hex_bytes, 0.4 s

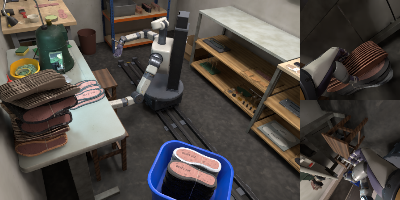R -287 1167 2068, -16 -31 -94, -17 94 -28, 47, tips 15 16 124, 21 78 125, 4 78 125, -13 78 122, -28 80 110. L -470 1479 1368, -28 95 -14, 85 32 42, 69, tips 16 -2 124, 21 -87 125, 4 -85 125, -13 -86 122, -27 -88 109. Base. Camera 1706, 4 65 76, 100 -6 0

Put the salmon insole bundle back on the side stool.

8008008008008008008388008008008008008008008008008008008008008008007FC7DB75D8008008006FF80080080080080080080080080080080080080182180C800800800
